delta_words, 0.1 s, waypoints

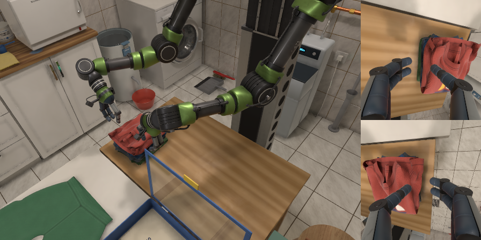R -333 785 828, 15 97 -20, -75 24 62, 37, tips 0 -28 146, 12 26 147, -12 27 147. L -168 784 684, -22 97 12, -73 -25 64, 37, tips 0 28 146, 12 -26 147, -12 -27 147. Base. Camera 909, -4 70 71, 100 5 0

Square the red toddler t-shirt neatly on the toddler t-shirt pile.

R near 10 close 1t500501500i500500500m500499500 L right 0 close 1t500500500i500500500m500500500 B500500500
